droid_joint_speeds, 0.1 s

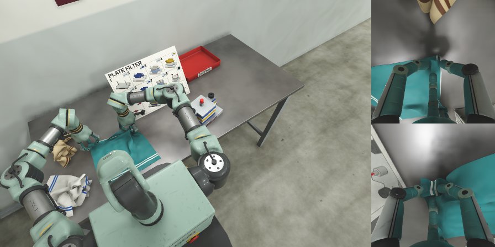R joints 88 16 -100 74 -118 95 74, 575 -70 19, 0 0 -100, -71 70 0, 23, tips 0 -21 146, 16 9 145, -16 9 145. L joints 85 23 -91 70 -126 103 30, 602 154 28, 0 0 -100, 97 26 0, 26, tips 0 24 146, 16 -10 145, -17 -10 145. Torso joints 351. Base. Camera -112 -46 913, 50 -27 -82, -54 -84 -5

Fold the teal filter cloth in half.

[0.00, 0.00, 0.00, 0.00, 0.00, 0.00, 0.00, 0.64, 0.000, 0.015, 0.001, -0.010, -0.007, 0.003, 0.013, -0.006, 0.002, 0.00, 0.00, 0.00, 0.00, 0.00, 0.00, 0.00, 0.62, 0.000, -0.012, 0.004, -0.016, 0.009, 0.001, 0.014, 0.008, 0.003, 0.000, 0.000, 0.000, 0.00]
